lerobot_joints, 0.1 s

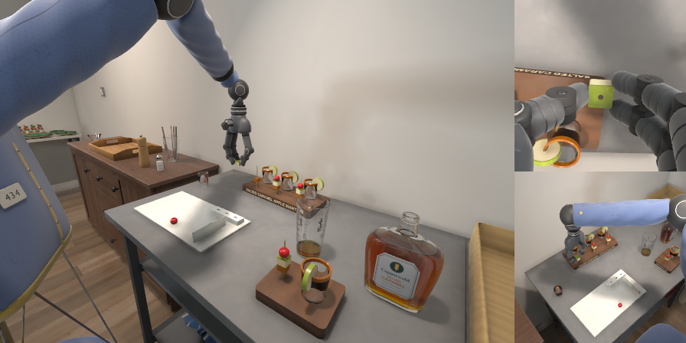R joints 128 -1 -116 85 -67 41 56, 757 182 145, -1 1 -100, -49 87 1, 18, tips 0 -21 177, 15 20 178, -15 20 178. Torso joints 447. Base. Camera 529 -701 401, 31 90 -32, 95 -32 1
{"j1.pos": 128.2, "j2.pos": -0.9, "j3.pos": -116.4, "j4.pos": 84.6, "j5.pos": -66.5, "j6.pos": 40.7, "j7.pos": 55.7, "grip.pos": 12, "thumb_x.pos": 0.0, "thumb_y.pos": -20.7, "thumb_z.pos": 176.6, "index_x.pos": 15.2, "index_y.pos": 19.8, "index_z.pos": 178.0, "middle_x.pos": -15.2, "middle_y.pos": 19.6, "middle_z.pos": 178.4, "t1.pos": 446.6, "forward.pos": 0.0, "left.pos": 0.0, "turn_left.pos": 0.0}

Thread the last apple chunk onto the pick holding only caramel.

{"j1.pos": 128.0, "j2.pos": -3.5, "j3.pos": -119.8, "j4.pos": 76.2, "j5.pos": -68.4, "j6.pos": 44.1, "j7.pos": 50.3, "grip.pos": 2, "thumb_x.pos": 0.0, "thumb_y.pos": -14.3, "thumb_z.pos": 174.2, "index_x.pos": 15.2, "index_y.pos": 14.8, "index_z.pos": 176.3, "middle_x.pos": -15.2, "middle_y.pos": 14.4, "middle_z.pos": 176.7, "t1.pos": 446.7, "forward.pos": 0.0, "left.pos": 0.0, "turn_left.pos": 0.0}
